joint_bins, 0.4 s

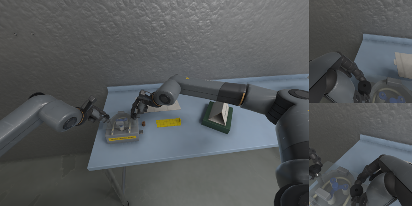R joints 66 67 -66 102 -99 41 -118, 571 -36 985, -9 55 -83, 100 5 -8, 9, tips 17 28 123, 25 64 125, 6 44 66, -13 42 58. L joints 38 60 -31 112 -130 66 -94, 584 103 985, 16 -55 -82, -91 -40 9, 11, tips 17 -27 123, 25 -64 125, 6 -44 67, -13 -42 59. Torso joints 638. Base. Head -14 39. Camera 132 -21 1404, 75 -19 -63, -25 -97 0

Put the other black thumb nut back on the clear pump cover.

134 128 126 139 97 138 176 0 127 122 130 128 134 130 128 129 128 128 129 127 124 129 131 119 148 114 94 0 128 129 128 128 127 129 128 128 128 128 128 128 128 128 128 128 128 128
